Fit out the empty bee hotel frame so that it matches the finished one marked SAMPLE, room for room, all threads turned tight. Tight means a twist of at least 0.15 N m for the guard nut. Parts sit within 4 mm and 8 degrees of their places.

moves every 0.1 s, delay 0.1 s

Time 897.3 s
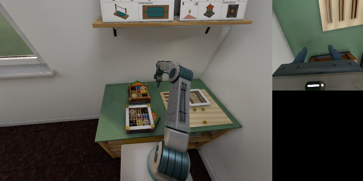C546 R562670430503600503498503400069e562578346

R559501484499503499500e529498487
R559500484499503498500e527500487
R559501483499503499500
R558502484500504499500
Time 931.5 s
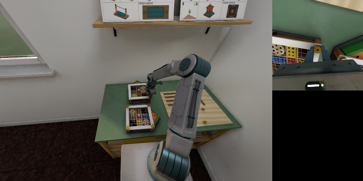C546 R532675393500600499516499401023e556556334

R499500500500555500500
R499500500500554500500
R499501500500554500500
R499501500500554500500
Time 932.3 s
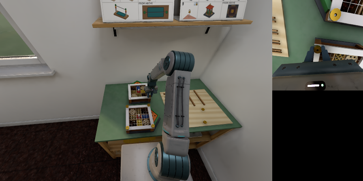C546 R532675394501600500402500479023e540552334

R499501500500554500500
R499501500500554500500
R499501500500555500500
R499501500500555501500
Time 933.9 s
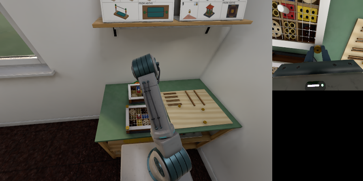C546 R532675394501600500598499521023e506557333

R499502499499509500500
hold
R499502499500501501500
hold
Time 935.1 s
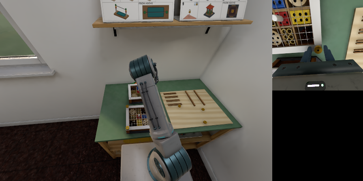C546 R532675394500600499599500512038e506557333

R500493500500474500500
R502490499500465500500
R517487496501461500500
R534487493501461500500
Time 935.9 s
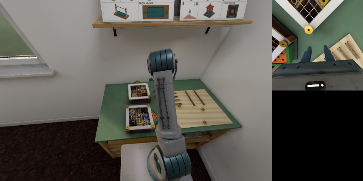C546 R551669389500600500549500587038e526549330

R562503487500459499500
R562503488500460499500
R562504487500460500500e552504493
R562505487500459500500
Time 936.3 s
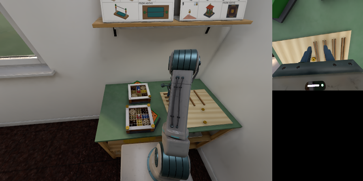C546 R581670383501600500483500599038e552549328

R562505487500459500500
R561505488500459500500
R561507488501460499500
R562508487501460499500
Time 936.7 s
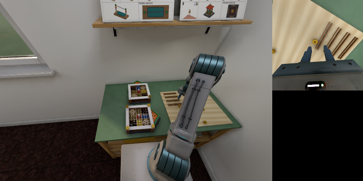C546 R608672377500600500429500571038e573554324

R561509487500459499500
R561510487500460499500
R559511488500461500500
R557512488500463500500
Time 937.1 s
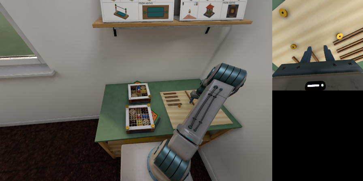C546 R634677371500600500402500519038e592564318

R549513490500471499500
R538513492500481499500
R525513495500490499500
R515512497
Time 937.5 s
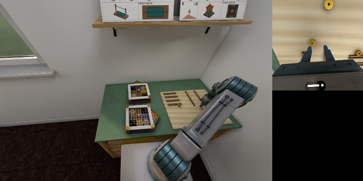C546 R653682367499600500402499481038e603575314

R507507499
hold
hold
hold
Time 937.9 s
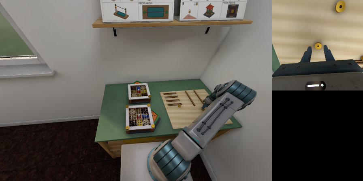C546 R655685367500600500402500480038e604577314

R499508500501499500500
R498516500
R498519500
R499516501
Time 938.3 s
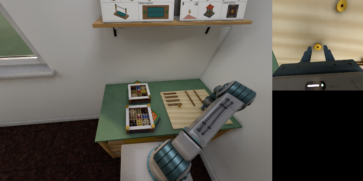C546 R655689367500600500402500479038e605580315

R500509500
hold
R500500500
hold
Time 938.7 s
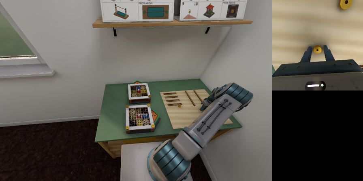C546 R655692367500600500402500479038e605581316

R500500500500500500475
hold
hold
hold
R499498500
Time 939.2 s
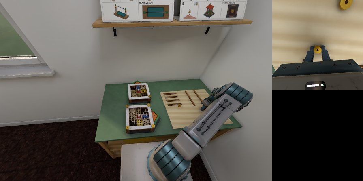C546 R655693367500600500402500479023e605581316

R499489501500499500500
R495480503500497500500
R480476511500487500500
R463477521500476500500
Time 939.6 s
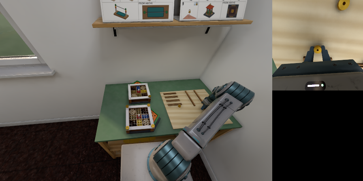C546 R653687368500600501403500475023e602576315

R451480528499469500500
R446482530499466500500
R445483531500465500500
R445484531500465500500
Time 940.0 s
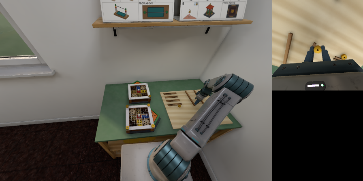C546 R632679380500600500425500434023e594568319

R445485532500465500500
R445486532500464500500
R445487531500464500500
R445487531501465500500
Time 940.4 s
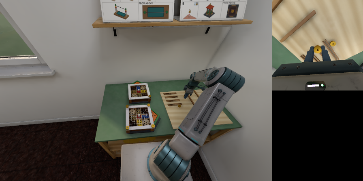C546 R609672394500600500469500405023e586565324

R444487531501465500500
R444488532500464500500e485506516
R444489532500464500500
R445489532500465500500
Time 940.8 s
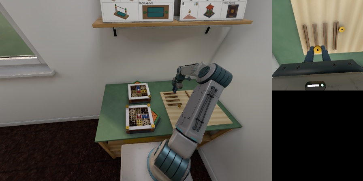C546 R588668406500600500515500401023e581566329

R445490531500465500500
R444490532501464500500
R445492532501464500500
R445492531501464500500
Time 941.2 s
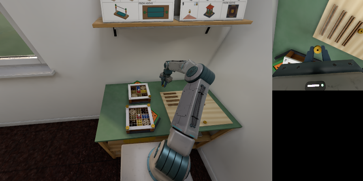C546 R564663420500600500564500423023e572571338

R445494531500465500500
R447495530500467499500
R454499526501473500500
R463502522501481500500
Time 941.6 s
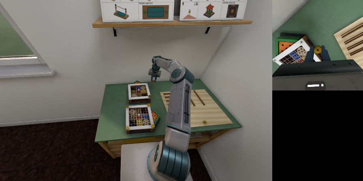C546 R538660435500600500595500470023e554585351

R475505515501490500500
R483508510
R493505504
R498502501
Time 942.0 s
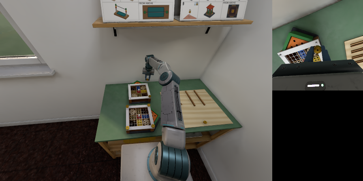C546 R529663441500600500599500483023e547591355

hold
hold
R500506500499500500500
R500513499
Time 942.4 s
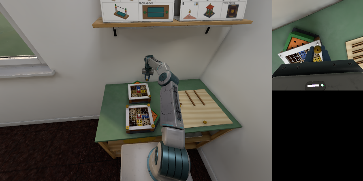C546 R528664441500600500599500483023e546593355

R499518499
R500517499
R500514499
R500511499
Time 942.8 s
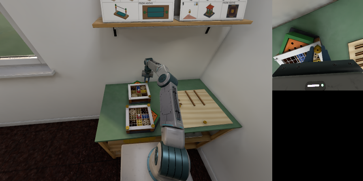C546 R528671440500600500599500483023e546596356

R500508500
R500506500
R500504500
hold
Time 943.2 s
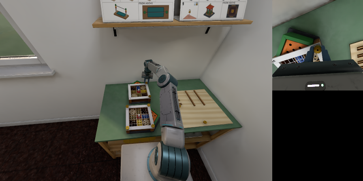C546 R528674440500600500599500483023e546597356

R501499500499500499500
R500499500
hold
R500500499
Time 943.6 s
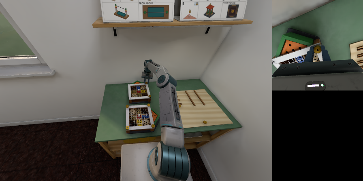C546 R528674440501600499599499483023e545598356

R500502499
R500504500500504500500
R500504500500522500500
R500503500500542500500
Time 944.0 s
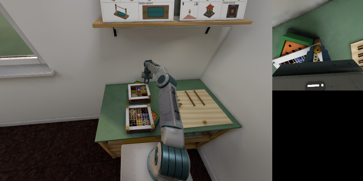C546 R528675441500600499597499477023e545598357

R500503500500552500500
R500503500499553500500e497501500
R500503500499553500500
R500503500500554500500
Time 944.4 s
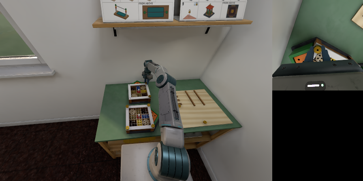C546 R528675441500600499556499417023e544597357

R500503500500554500500
R500503500500554500500
R500503500499554500500
R499503501499554500500
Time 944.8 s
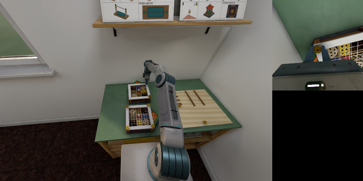C546 R528675441500600499480500402023e542595356

R499503501500554500500
R499503501500554500500
R500503501499554500500
R500503501499554500500
